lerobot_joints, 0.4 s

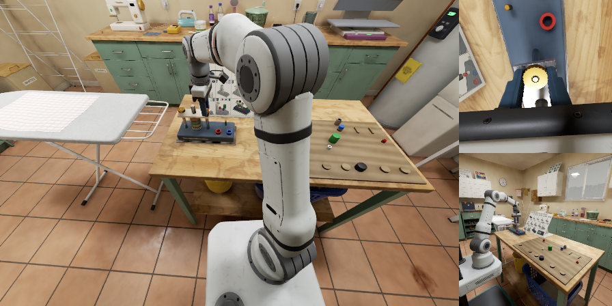R joints -24 20 87 0 73 -54, 551 222 142, 1 0 -100, -98 19 -1, 28. Torso joints 321. Base. Camera 1 147 527, 63 -3 -77, -5 -100 0
{"j1.pos": -24.5, "j2.pos": 19.9, "j3.pos": 86.7, "j4.pos": -0.4, "j5.pos": 73.1, "j6.pos": -54.1, "grip.pos": 26, "t1.pos": 320.9, "forward.pos": 0.0, "left.pos": 0.0, "turn_left.pos": 0.0}

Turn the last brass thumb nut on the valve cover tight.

{"j1.pos": -24.4, "j2.pos": 19.7, "j3.pos": 87.0, "j4.pos": -0.2, "j5.pos": 73.0, "j6.pos": -7.7, "grip.pos": 0, "t1.pos": 320.9, "forward.pos": 0.0, "left.pos": 0.0, "turn_left.pos": 0.0}
